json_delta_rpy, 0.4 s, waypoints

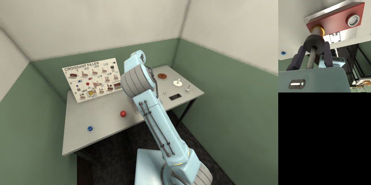R 592 245 183, 0 0 -100, 41 -91 0, 53. Base. Head 5 45. Camera 21 191 646, 70 6 -71, 8 -100 0

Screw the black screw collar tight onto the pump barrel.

{"arm": {"position": {"x": -15.9, "y": -1.3, "z": 2.0}, "rotation": {"roll": 0.1, "pitch": 0.8, "yaw": -35.4}, "grip": 0.60}, "base": {"forward": -0.3, "left": -0.2, "turn_left": 0.0}, "head": {"pan": -0.9, "tilt": -0.5}}
